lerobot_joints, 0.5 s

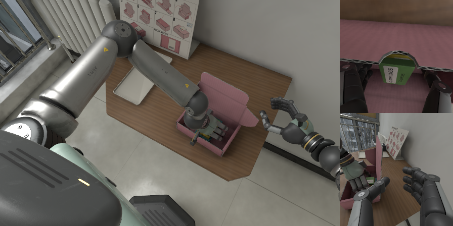R joints 63 51 -75 89 -23 31 134, 644 -79 214, 26 93 -26, 95 -19 25, 29, tips 0 -24 145, 23 23 146, 0 22 147, -23 23 146. L joints 92 20 -120 106 -56 -30 86, 547 73 24, 42 -3 -91, -7 100 -7, 114, tips 0 67 144, 23 -66 146, 0 -64 147, -23 -64 147. Torso joints 739. Base. Camera 171 -116 913, 31 35 -88, 68 -73 -6
{"right_j1.pos": 63.3, "right_j2.pos": 50.8, "right_j3.pos": -75.0, "right_j4.pos": 88.9, "right_j5.pos": -22.8, "right_j6.pos": 31.2, "right_j7.pos": 134.5, "right_grip.pos": 23, "right_thumb_x.pos": 0.0, "right_thumb_y.pos": -24.3, "right_thumb_z.pos": 145.1, "right_index_x.pos": 23.0, "right_index_y.pos": 22.7, "right_index_z.pos": 146.2, "right_middle_x.pos": 0.0, "right_middle_y.pos": 22.4, "right_middle_z.pos": 146.6, "right_ring_x.pos": -23.0, "right_ring_y.pos": 23.0, "right_ring_z.pos": 146.2, "left_j1.pos": 92.1, "left_j2.pos": 20.5, "left_j3.pos": -120.0, "left_j4.pos": 105.7, "left_j5.pos": -55.7, "left_j6.pos": -30.4, "left_j7.pos": 86.4, "left_grip.pos": 90, "left_thumb_x.pos": 0.0, "left_thumb_y.pos": 67.3, "left_thumb_z.pos": 144.4, "left_index_x.pos": 23.0, "left_index_y.pos": -66.1, "left_index_z.pos": 146.4, "left_middle_x.pos": 0.0, "left_middle_y.pos": -64.0, "left_middle_z.pos": 147.0, "left_ring_x.pos": -23.0, "left_ring_y.pos": -64.2, "left_ring_z.pos": 146.8, "t1.pos": 739.1, "forward.pos": 0.0, "left.pos": 0.0, "turn_left.pos": 0.0}

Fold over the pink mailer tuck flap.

{"right_j1.pos": 60.9, "right_j2.pos": 47.3, "right_j3.pos": -73.7, "right_j4.pos": 95.1, "right_j5.pos": -21.4, "right_j6.pos": 21.8, "right_j7.pos": 135.6, "right_grip.pos": 23, "right_thumb_x.pos": 0.0, "right_thumb_y.pos": -24.7, "right_thumb_z.pos": 145.2, "right_index_x.pos": 23.0, "right_index_y.pos": 23.0, "right_index_z.pos": 146.3, "right_middle_x.pos": 0.0, "right_middle_y.pos": 22.5, "right_middle_z.pos": 146.2, "right_ring_x.pos": -23.0, "right_ring_y.pos": 23.4, "right_ring_z.pos": 146.3, "left_j1.pos": 91.4, "left_j2.pos": 20.4, "left_j3.pos": -120.3, "left_j4.pos": 104.9, "left_j5.pos": -54.8, "left_j6.pos": -30.6, "left_j7.pos": 85.7, "left_grip.pos": 90, "left_thumb_x.pos": 0.0, "left_thumb_y.pos": 66.2, "left_thumb_z.pos": 145.5, "left_index_x.pos": 23.0, "left_index_y.pos": -65.2, "left_index_z.pos": 147.1, "left_middle_x.pos": 0.0, "left_middle_y.pos": -64.4, "left_middle_z.pos": 146.8, "left_ring_x.pos": -23.0, "left_ring_y.pos": -64.6, "left_ring_z.pos": 146.6, "t1.pos": 738.7, "forward.pos": -0.2, "left.pos": -0.1, "turn_left.pos": 0.0}
